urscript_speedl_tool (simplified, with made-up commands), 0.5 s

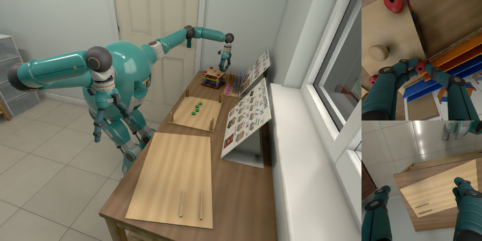R -228 415 556, 0 100 0, 44 0 90, 126, tips 0 -75 146, 12 74 147, -12 74 147. L 363 546 1510, 1 100 -1, 81 0 59, 12, tips 0 15 144, 12 -15 146, -12 -14 145. Base. Camera 666, 2 57 82, 100 -3 0

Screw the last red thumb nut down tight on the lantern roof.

right: speedl(in_tool([0.000, 0.000, 0.000, 0.00, 0.00, 0.00]), a=5)
right: rq_move(0)
right: set_thumb([0.000, 0.000, 0.000])
right: set_index([0.000, 0.000, 0.000])
right: set_middle([0.000, 0.000, 0.000])
left: speedl(in_tool([-0.001, 0.000, -0.002, -0.01, 0.00, 0.56]), a=5)
left: rq_move(255)
left: set_thumb([0.000, 0.000, 0.000])
left: set_index([0.000, 0.000, 0.000])
left: set_middle([0.000, 0.000, 0.000])
set_base([0.000, 0.000, 0.000])
